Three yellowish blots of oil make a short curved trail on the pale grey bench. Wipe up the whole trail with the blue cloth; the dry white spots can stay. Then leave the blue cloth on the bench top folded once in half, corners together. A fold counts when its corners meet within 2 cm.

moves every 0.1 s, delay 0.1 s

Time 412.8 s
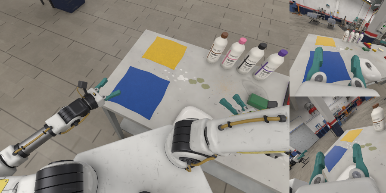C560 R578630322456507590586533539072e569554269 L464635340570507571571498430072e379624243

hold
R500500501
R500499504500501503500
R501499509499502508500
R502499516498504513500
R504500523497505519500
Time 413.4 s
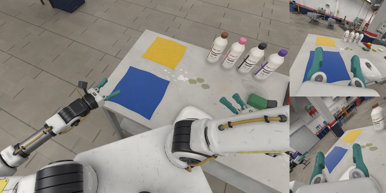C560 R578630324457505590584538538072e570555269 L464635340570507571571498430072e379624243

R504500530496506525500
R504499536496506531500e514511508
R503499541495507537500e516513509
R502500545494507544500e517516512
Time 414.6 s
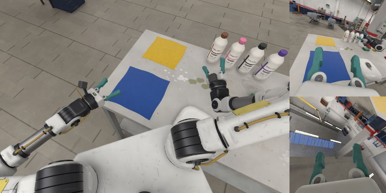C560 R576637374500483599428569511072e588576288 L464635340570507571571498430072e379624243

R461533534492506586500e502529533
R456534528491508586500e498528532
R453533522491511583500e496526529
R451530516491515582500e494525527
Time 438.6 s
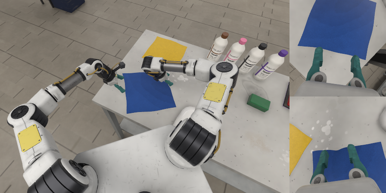C561 R533678377558580514524500403049e567611332 L468675367553585507514500401072e399622296

hold
R497512503500502503495
R495525507499505505500
R495532507499506506500 L500499499
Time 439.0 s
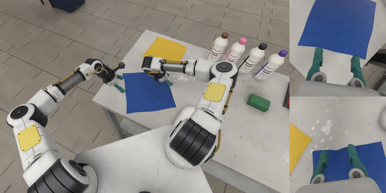C560 R532679377558581514523500403049e567612332 L468675367553585507514500401072e399622296

R497530504499505506500
R498522501500503504500
R499514499
R499506499
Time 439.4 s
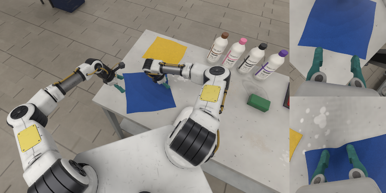C561 R531691380553585508516500401044e564618333 L468675367553585507514499401072e399622296

R500503499
hold
hold
R500503500500500500528
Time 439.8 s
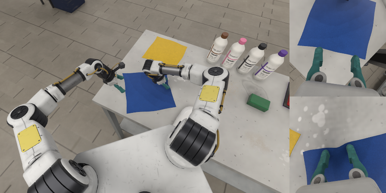C560 R531692380553585509516500401044e564619334 L468675367553585507514500401072e399622297

R500504502
R499504504
R499505504
R500504503
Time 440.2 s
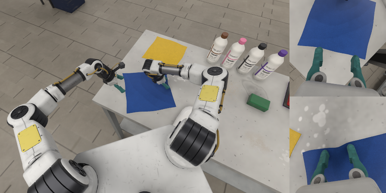C560 R531692381553585509516500401055e563619334 L468675367553585507514500401072e400622297

hold
hold
R501501499
R501493499e502501499
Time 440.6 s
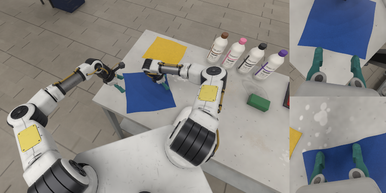C560 R531693382553585508516500401072e563619334 L468675367553585507514500401072e399622297

R501483497
R501471487
R502466479500501498500
R502476482500501498500
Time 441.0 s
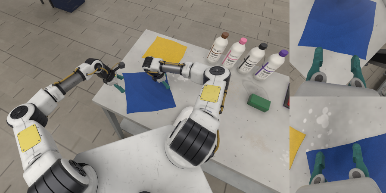C561 R531687380552585509516500401072e565617332 L468675366553585507514499401072e399622296

hold
R500498498
hold
hold
